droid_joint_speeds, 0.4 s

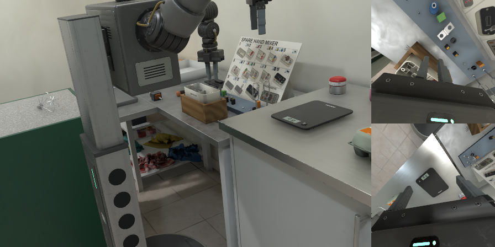R joints 152 37 -122 130 -66 42 -155, 380 -260 400, 0 0 -100, 46 89 0, 110. L joints 104 27 -113 116 -70 4 29, 465 191 147, -1 0 -100, 53 -85 0, 22. Torso joints 775. Base. Camera -366 -1213 568, 40 84 -36, 88 -47 -12

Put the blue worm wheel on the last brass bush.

[0.00, 0.00, 0.00, 0.01, 0.00, 0.00, 0.00, 0.00, -0.18, 0.16, -0.12, -0.68, 0.08, 0.05, -0.41, 0.80, 0.000, 0.000, 0.000, 0.000]
